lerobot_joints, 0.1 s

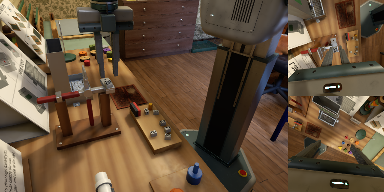R joints -11 121 18 118 -60 80 -147, 444 -444 347, 0 0 -100, 0 -100 0, 128. L joints 97 5 -94 89 -84 86 -29, 577 -88 197, 1 -1 -100, -93 37 -1, 26. Torso joints 712. Base. Camera 843 357 452, -56 -62 -55, -75 66 3
{"right_j1.pos": -10.6, "right_j2.pos": 121.3, "right_j3.pos": 17.7, "right_j4.pos": 117.7, "right_j5.pos": -60.3, "right_j6.pos": 80.3, "right_j7.pos": -147.0, "right_grip.pos": 100, "left_j1.pos": 96.6, "left_j2.pos": 5.3, "left_j3.pos": -94.1, "left_j4.pos": 88.6, "left_j5.pos": -83.9, "left_j6.pos": 86.2, "left_j7.pos": -29.0, "left_grip.pos": 20, "t1.pos": 711.7, "forward.pos": 0.0, "left.pos": 0.0, "turn_left.pos": 0.0}

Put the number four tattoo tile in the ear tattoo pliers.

{"right_j1.pos": -10.6, "right_j2.pos": 121.3, "right_j3.pos": 17.7, "right_j4.pos": 117.7, "right_j5.pos": -60.2, "right_j6.pos": 80.3, "right_j7.pos": -147.0, "right_grip.pos": 100, "left_j1.pos": 96.6, "left_j2.pos": 7.4, "left_j3.pos": -93.1, "left_j4.pos": 95.5, "left_j5.pos": -84.2, "left_j6.pos": 86.9, "left_j7.pos": -44.0, "left_grip.pos": 20, "t1.pos": 711.7, "forward.pos": 0.0, "left.pos": -0.2, "turn_left.pos": 0.0}
